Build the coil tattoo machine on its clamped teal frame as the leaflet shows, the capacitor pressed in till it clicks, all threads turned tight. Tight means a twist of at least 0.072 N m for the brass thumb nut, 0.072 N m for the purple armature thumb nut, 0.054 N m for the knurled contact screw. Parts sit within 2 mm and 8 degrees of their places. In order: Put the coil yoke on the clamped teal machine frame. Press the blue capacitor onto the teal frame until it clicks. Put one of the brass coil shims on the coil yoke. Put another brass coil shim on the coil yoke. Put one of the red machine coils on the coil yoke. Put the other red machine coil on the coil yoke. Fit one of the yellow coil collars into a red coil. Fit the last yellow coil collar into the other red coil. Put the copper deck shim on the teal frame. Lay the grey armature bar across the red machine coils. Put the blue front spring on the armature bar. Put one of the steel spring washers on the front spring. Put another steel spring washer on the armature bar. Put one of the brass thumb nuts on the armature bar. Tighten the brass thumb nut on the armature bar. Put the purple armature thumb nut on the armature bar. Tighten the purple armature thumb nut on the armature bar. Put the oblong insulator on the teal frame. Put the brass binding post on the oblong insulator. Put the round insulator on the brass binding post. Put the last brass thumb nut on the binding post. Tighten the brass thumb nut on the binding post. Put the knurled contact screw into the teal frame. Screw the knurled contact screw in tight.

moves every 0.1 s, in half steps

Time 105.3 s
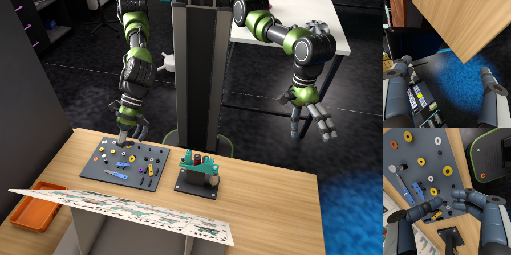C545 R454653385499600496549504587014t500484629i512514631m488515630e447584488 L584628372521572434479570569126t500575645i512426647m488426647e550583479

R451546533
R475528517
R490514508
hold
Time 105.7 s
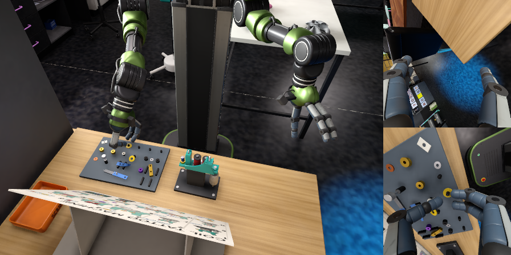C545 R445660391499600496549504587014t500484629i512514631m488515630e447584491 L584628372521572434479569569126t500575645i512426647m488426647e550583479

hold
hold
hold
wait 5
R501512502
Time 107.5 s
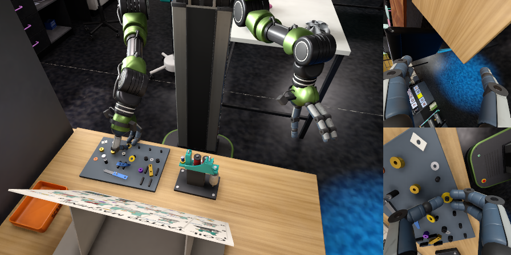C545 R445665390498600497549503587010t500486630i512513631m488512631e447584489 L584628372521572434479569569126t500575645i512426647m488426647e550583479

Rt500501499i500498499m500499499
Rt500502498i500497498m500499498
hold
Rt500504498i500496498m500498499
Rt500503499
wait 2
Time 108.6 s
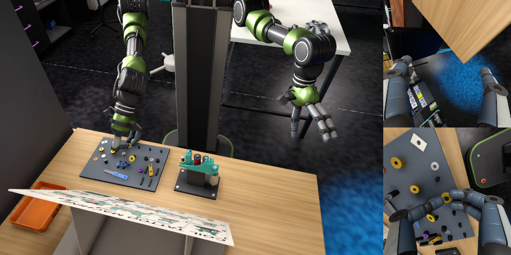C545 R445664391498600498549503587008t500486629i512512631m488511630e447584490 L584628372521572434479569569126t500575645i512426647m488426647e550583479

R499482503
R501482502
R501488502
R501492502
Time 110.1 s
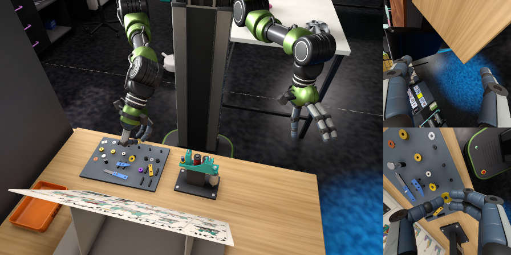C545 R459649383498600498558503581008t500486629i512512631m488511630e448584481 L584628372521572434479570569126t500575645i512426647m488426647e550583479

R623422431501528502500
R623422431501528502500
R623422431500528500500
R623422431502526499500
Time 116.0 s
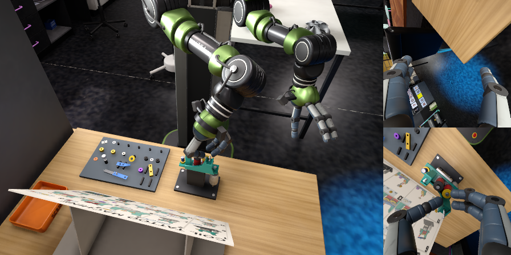C545 R510628354496600500584504553013t500484629i512514631m488514631e480564435 L584628372521572434479569569126t500575645i512426647m488426647e550583479

hold
R497468503
R488440507500504500500
R455438517506520500500
R415464531514540496500
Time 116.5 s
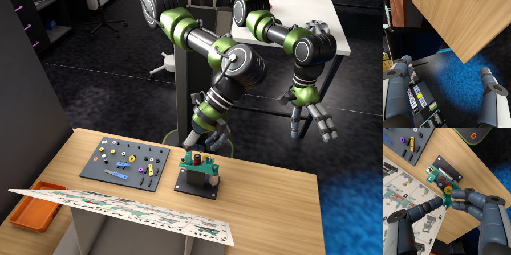C545 R508621354496600500586504551013t500484629i512514631m488514631e478565436 L584628372521572434479569569126t500575645i512426647m488426647e550583479

R384508540520556496500
R369544544522562495500
R363566546522566495500
R361574547522566495500
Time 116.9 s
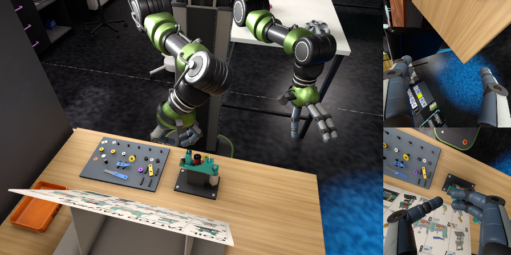C545 R487626361501599512598497519013t500484629i512514631m488514631e469569437 L584628372521572434479569569126t500575645i512426647m488426647e550583479

R362574549522566495500
R362576549522566495500
R364574548522564495500
R371574545522562495500
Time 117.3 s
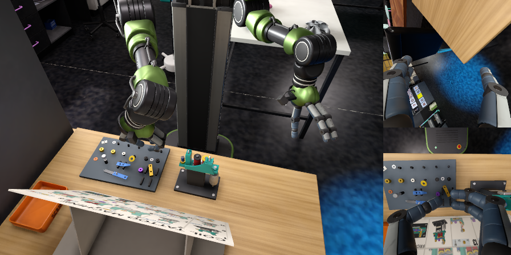C545 R465638369511597523598494480013t500484629i512514631m488514631e458571437 L584628372521572434479569569126t500575645i512426647m488426647e550583479

R397568539518552497500
R425562529512538497500
R456556518506522500500
R474552511
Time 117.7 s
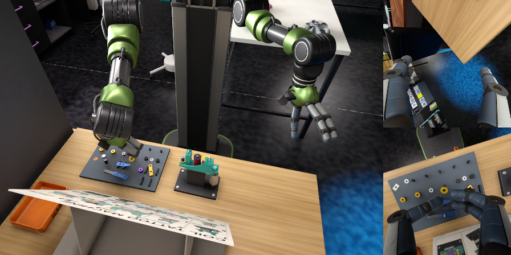C545 R450650374519594527590494456013t500484629i512514631m488514631e450569434 L584628372521572434479569569126t500575645i512426647m488426647e550583479

R490548506
R495542504
R499528503
R499516503
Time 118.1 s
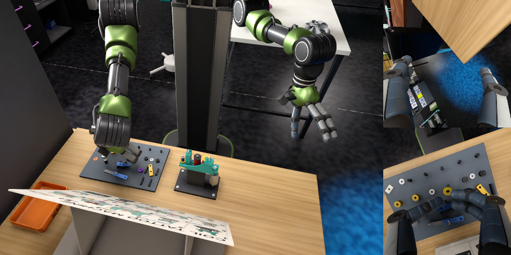C545 R449657375519594528589495455013t500484629i512514631m488514631e450567430 L584628372521572434479569569126t500575645i512426647m488426647e550583479

hold
hold
hold
hold
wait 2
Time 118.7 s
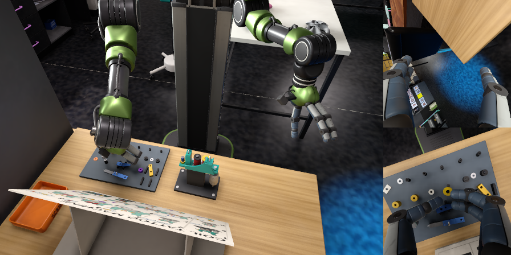C545 R449658375519594527589495455013t500484629i512514631m488514631e450566429 L584628372521572434479569569126t500575645i512426647m488426647e550583479

R504508505504500500500
R510518509507500501500
R510526509
R508524510
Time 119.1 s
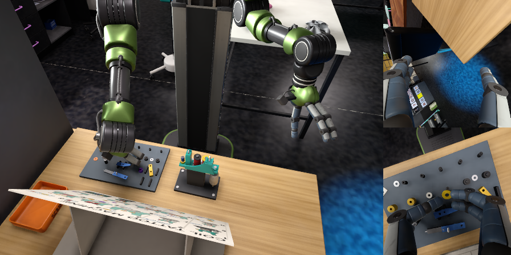C545 R450661376519593530589497455013t500484629i512514631m488514631e451563424 L584628372521572434479569569126t500575645i512426647m488426647e550583479

R505518507
R502512506500500500500
R500506504
hold
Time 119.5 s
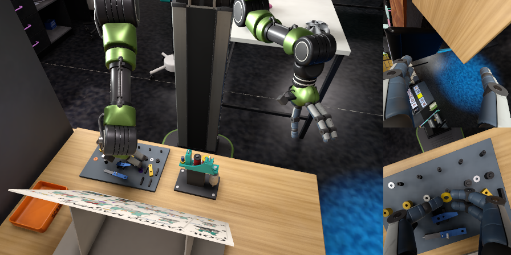C545 R451664376519593531589497455013t500484629i512514631m488514630e451559420 L584628372521572434479569569126t500575645i512426647m488426647e550583479

hold
Rt500504500i500496499m500496500
Rt500501500i500498499m500499500
Rt500503498i500497498m500498499
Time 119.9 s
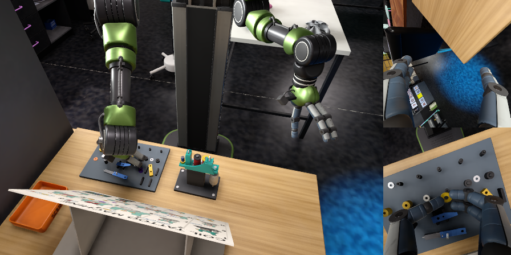C545 R451664376519593530589497455009t500486629i512512630m488513630e451559420 L584628372521572434479569569126t500575645i512426647m488426647e550583479

Rt500503498i500497498m500497499
Rt500502499i500498499
Ri500498500m500498500
Rt500501500
Ri500499500
Rt500498502i500501501m500501501
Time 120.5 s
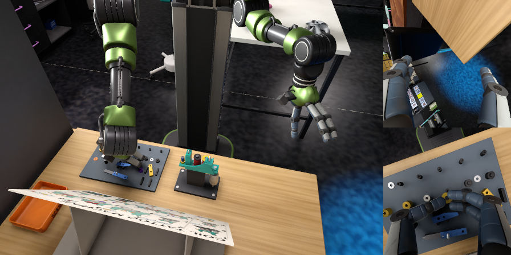C545 R451664376519593531589497455005t500488628i512510630m488510630e451559420 L584628372521572434479569569126t500575645i512426647m488426647e550583479

Rt500500501i500499500m500499500
Rt500499501i500501501m500501501
Rt500502499i500499500m500499500
Rt500502499i500498500m500499500
hold
Rm500499500
Rt500499502i500502501m500500501
hold
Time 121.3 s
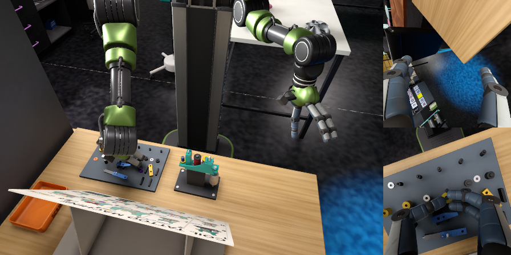C545 R451664376519593531589497455002t500490628i512508630m488509630e451559420 L584628372521572434479569569126t500575645i512426647m488426647e550583479

Rt500494502i500507501m500506501
Rt500494501m500507501
Rt500493501i500504500m500507501
Rt500497500m500506501
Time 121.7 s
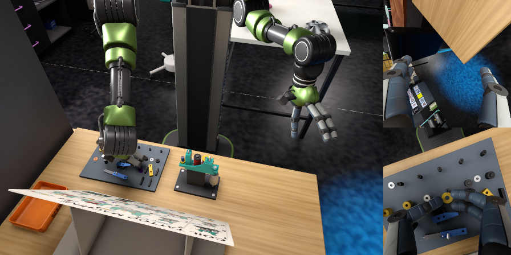C545 R450664376519593531589497455014t500483630i512515631m488514630e451559420 L584628372521572434479569569126t500575645i512426647m488426647e550583479

R501496502t500499500
R501492502t500501500
R501488502493502505500
R502488504484506513500m500499501
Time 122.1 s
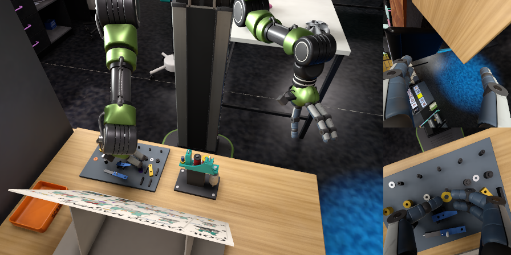C545 R451663376517594529589498454016t500484630i512515631m488518631e451561422 L584628372521572434479569569126t500575645i512426647m488426647e550583479

R501490508474512522500m500497500
R501492508470514526500
R502492506468516526500
R502492504468514526500
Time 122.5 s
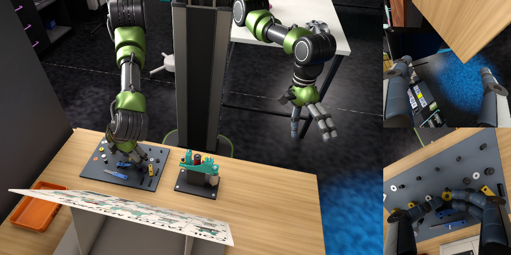C545 R451662376505599511585502447014t500484630i512515631m488515631e453572438 L584628372521572434479570569126t500575645i512426647m488426647e550583479

R502494504474512522500
R501496502484508513500
R501498502
hold
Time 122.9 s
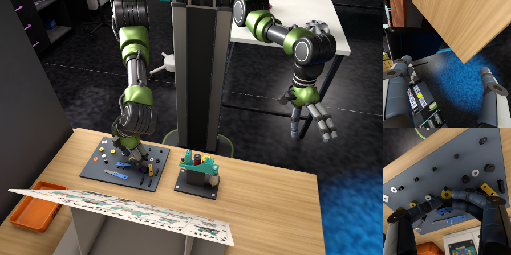C545 R451661376498600502582503443014t500484630i512515631m488515631e454575445 L584628372521572434479569569126t500575645i512426647m488426647e550583479

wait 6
R501500502
hold
hold
hold
R498510501501500502500
R496520502
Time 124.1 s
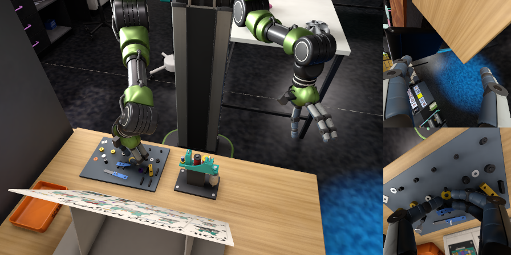C545 R451662376498600502582503443014t500484630i512515631m488515631e454575444 L584628372521572434479569569126t500575645i512426647m488426647e550583479

R496522502
R498518501
hold
hold
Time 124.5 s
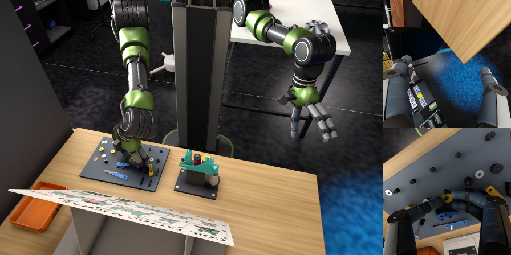C545 R450665376497600503582504443014t500484629i512514631m488515631e454574442 L584628372521572434479569569126t500575645i512426647m488426647e550583479

hold
Rt500504500i500496500m500496500
Rt500502499i500499499m500499499
Rt500504498i500497499m500497499
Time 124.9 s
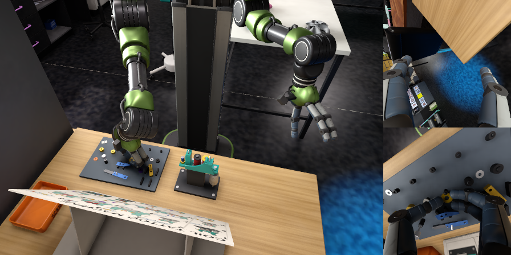C545 R450665376497600502582504443011t500485629i512513631m488513631e454574442 L584628372521572434479570569126t500575645i512426647m488426647e550583479

Ri500498499m500498499
Rt500503499
hold
hold
R500496504
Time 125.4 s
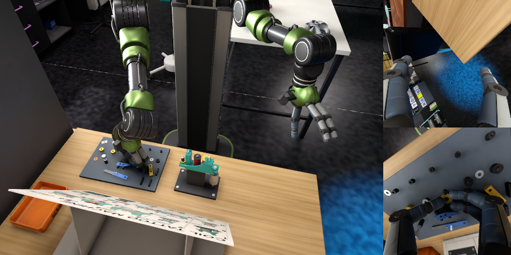C545 R451665376497600502582504443008t500487628i512512630m488512630e454574442 L584628372521572434479569569126t500575645i512426647m488426647e550583479

R500490504
R500484504
R501476502t500501500
R503456501
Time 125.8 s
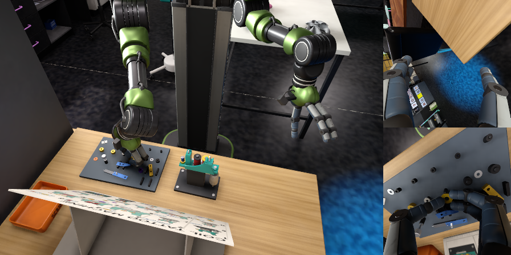C545 R451663376497600502582504443008t500487628i512512630m488512630e454575444 L584628372521572434479569569126t500575645i512426647m488426647e550583479

R510434498500494500500
R530418490500470500500
R557414481500440500500t500502499i500498499
R581418471501414502500m500498500
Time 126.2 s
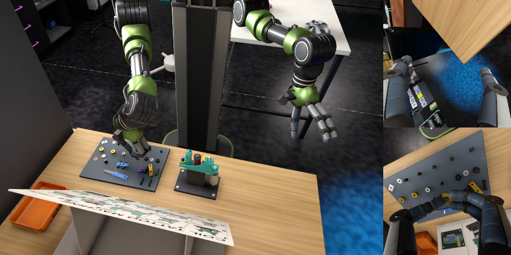C545 R455651374497600502589504455008t500487629i512512630m488512630e455577448 L584628372521572434479569569126t500575645i512426647m488426647e550583479

R598424465503400501500
R608426462503392501500
R609428459503390501500t500503499m500498499
R607428460501390502500
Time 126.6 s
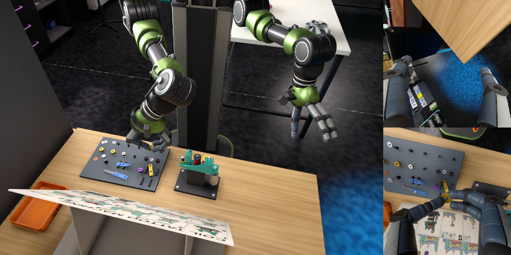C545 R472639368495600501599504514008t500487629i512512630m488512630e461577450 L584628372521572434479569569126t500575645i512426647m488426647e550583479

R608428462500390500500
R608428462500390500500
R606430464500390500500
R598442465500390500500
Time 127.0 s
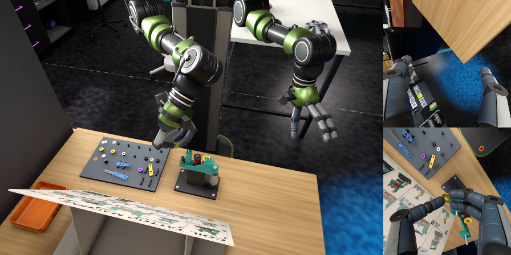C545 R490627361495600499571504571007t500487629i512512630m488512630e465576450 L584628372521572434479569569126t500575645i512426647m488426647e550583479

R589458469498398501500
R564488476498428501500
R540516486
R517536495499486498500
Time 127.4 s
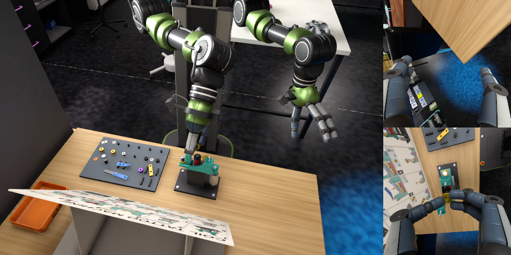C545 R503623356495600496531505595007t500487629i512512630m488512630e468575449 L584628372521572434479569569126t500575645i512426647m488426647e550583479

R506542500
R501530502
hold
hold
